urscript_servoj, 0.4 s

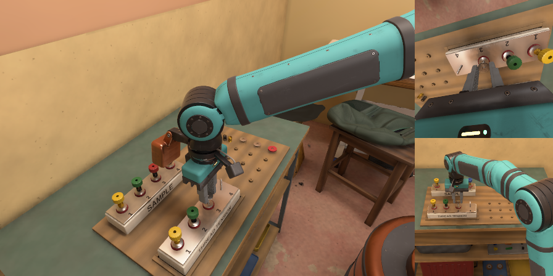R joints -12 16 95 0 69 28, 785 151 818, 0 0 -100, 28 96 0, 25. Camera 646 530 1279, 27 -76 -59, -95 -30 -4
servoj([-0.2063, 0.2803, 1.6557, -0.0019, 1.2020, 0.4908])
rq_move(198)

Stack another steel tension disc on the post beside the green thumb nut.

servoj([-0.2060, 0.2867, 1.6712, -0.0019, 1.1791, 0.4906])
rq_move(255)
